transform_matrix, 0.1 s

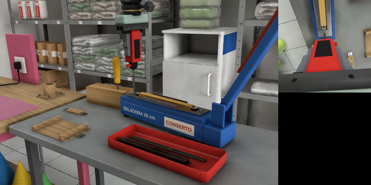R 631 -268 1031, 0 0 -100, -91 41 0, 42. Base. Camera -240 -616 1169, 89 34 -29, 35 -94 -3
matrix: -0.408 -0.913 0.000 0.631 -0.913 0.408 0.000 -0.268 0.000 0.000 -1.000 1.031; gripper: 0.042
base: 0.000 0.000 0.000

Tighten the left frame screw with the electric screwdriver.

matrix: -0.408 -0.913 -0.002 0.631 -0.913 0.408 0.002 -0.268 -0.001 0.002 -1.000 1.023; gripper: 0.032
